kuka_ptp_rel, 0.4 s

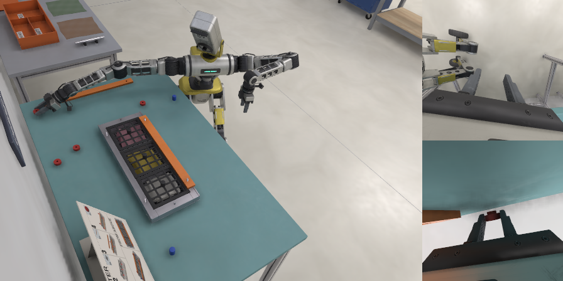R joints 105 94 -112 35 60 -28 -140, 229 -955 26, 21 -86 -46, 97 24 0, 32. L joints 128 48 -110 126 -64 84 -18, 329 164 47, 0 0 -100, 100 1 0, 50. Torso joints 258. Base. Camera 1661 -424 1267, -65 21 -73, 20 98 9

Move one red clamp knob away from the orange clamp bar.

R: PTP_REL {A1 0.70, A2 1.16, A3 1.98, A4 1.92, A5 -2.54, A6 -1.49, A7 0.15}
R: GRIP(19.7)
